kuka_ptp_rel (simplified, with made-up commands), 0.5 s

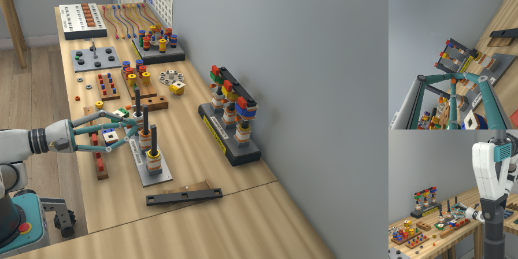R joints 26 50 -104 97 -69 -89 -45, 457 -231 106, 100 -9 -3, -2 1 -100, 3, tips 0 -6 199, 6 4 199, -9 5 199. Torso joints 497. Base. Camera 285 -829 630, 39 65 -65, 89 -45 8

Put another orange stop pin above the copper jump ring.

PTP_REL {A1 0.67, A2 -0.25, A3 0.60, A4 -0.84, A5 0.59, A6 1.24, A7 0.26}
GRIP(0.0)
